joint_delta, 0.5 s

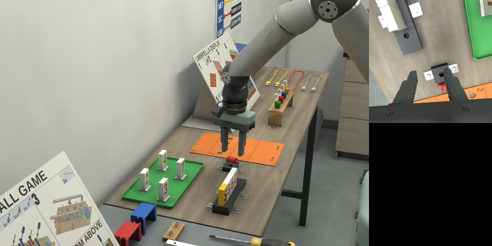R joints -26 32 -39 113 29 44 73, 504 -42 87, 0 0 -100, 98 -21 0, 42. Torso joints 540. Base. Camera 150 1283 732, 33 -86 -38, -93 -36 0

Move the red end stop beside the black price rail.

R596557500439537519489500 B500500500
